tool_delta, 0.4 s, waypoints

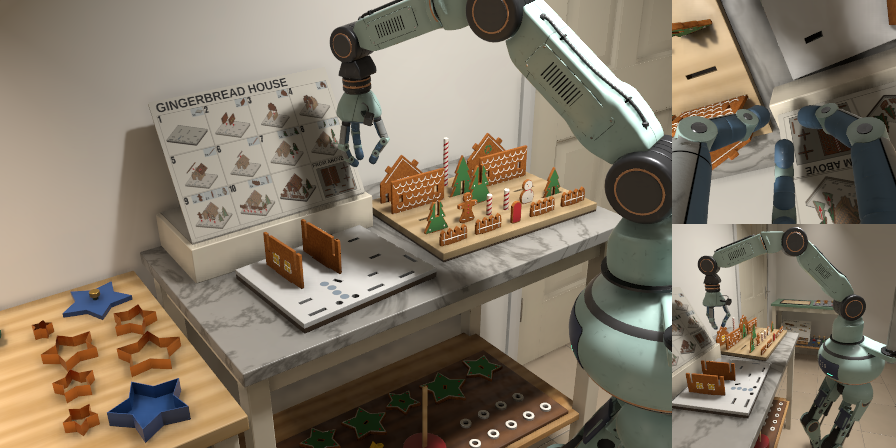R 28 580 1518, 3 100 1, -95 3 31, 28, tips 0 -22 147, 19 11 147, -19 11 147. Camera 1628, -2 44 90, 100 5 0

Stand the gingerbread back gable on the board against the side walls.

R395474510498502561499i501500500m500500500
